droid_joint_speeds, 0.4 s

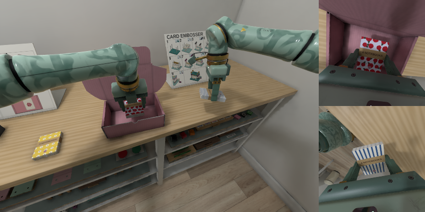R joints 127 51 -105 87 -120 128 -75, 548 -340 120, -19 -6 -98, 89 -44 -14, 70. L joints 118 6 -98 78 121 -98 102, 598 -21 83, 21 -1 -98, -1 -100 1, 70. Torso joints 170. Base. Head -16 42. Camera 228 -23 407, 71 -20 -67, -28 -96 0

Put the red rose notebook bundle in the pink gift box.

[0.00, 0.00, 0.00, 0.00, 0.00, 0.00, 0.00, 0.48, -0.26, -0.01, -0.09, 0.01, -0.32, 0.22, -0.03, 0.49, 0.000, 0.000, 0.000, 0.000, 0.00, 0.00]
